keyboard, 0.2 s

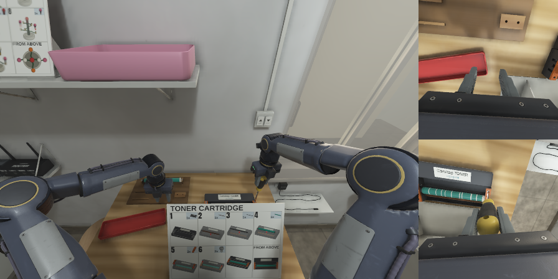R 234 554 434, 0 100 0, 97 0 24, 32. L -214 636 402, 0 100 0, 100 0 1, 42. Base. Camera 764, 0 59 81, 100 0 0

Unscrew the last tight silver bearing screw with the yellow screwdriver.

R> q25 x32
